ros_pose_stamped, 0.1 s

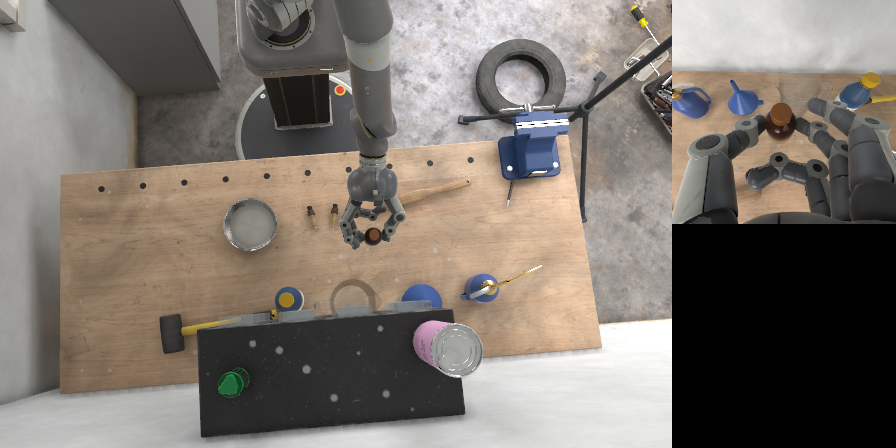R 558 167 247, 76 -4 -65, -5 -100 0, 35, tips 0 -35 176, 30 39 178, 0 23 179, -30 -25 119. Camera 719 64 1436, -16 2 -99, 8 100 0
pose: {position: {x: 0.5576, y: 0.1668, z: 0.2470}, orientation: {x: 0.907, y: -0.023, z: 0.421, w: 0.013}}
gripper: {position: 0.0352}
thumb: {thumb_x: 0.0000, thumb_y: -0.0351, thumb_z: 0.1762}
index: {index_x: 0.0303, index_y: 0.0386, index_z: 0.1778}
middle: {middle_x: 0.0000, middle_y: 0.0234, middle_z: 0.1786}
ring: {ring_x: -0.0303, ring_y: -0.0252, ring_z: 0.1189}

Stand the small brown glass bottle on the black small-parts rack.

pose: {position: {x: 0.5660, y: 0.1587, z: 0.2959}, orientation: {x: 0.907, y: 0.005, z: 0.421, w: 0.000}}
gripper: {position: 0.0203}
thumb: {thumb_x: 0.0000, thumb_y: -0.0280, thumb_z: 0.1749}
index: {index_x: 0.0303, index_y: 0.0393, index_z: 0.1781}
middle: {middle_x: 0.0000, middle_y: 0.0133, middle_z: 0.1752}
ring: {ring_x: -0.0303, ring_y: -0.0252, ring_z: 0.1194}
